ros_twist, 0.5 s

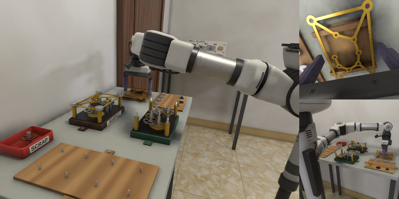R 764 -308 35, 1 0 -100, 100 0 1, 110. Base. Camera 470 513 294, 25 -91 -33, -96 -29 6

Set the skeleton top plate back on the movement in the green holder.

twist: {linear: {x: 0.000, y: 0.000, z: -0.008}, angular: {x: 0.00, y: 0.00, z: 0.00}}
gripper: {position: 0.088}
cmd_vel: {linear: {x: 0.000, y: 0.000}, angular: {z: 0.000}}
